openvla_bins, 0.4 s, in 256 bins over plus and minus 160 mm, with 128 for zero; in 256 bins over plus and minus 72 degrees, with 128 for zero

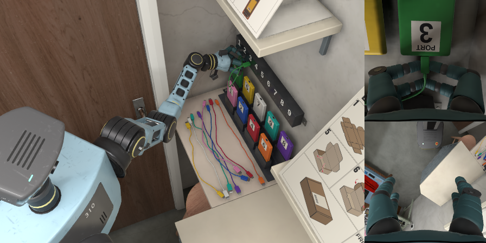R -89 314 617, 6 60 80, 49 -72 50, 112, tips 19 -66 131, 19 66 131, -19 66 131, -19 -66 131. L 246 -249 1433, 92 -15 37, -35 -73 59, 6, tips 19 11 107, 19 -11 108, -19 -5 107, -19 5 107. Base. Camera 1240, -6 -60 -80

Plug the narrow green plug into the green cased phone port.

128 126 129 128 128 128 255 128 128 128 128 128 128 128 128 128 128 128 128 126 126 126 128 128 128 141 128 157 142 128 93 147 128 90 145 128 164 145 128 128 128
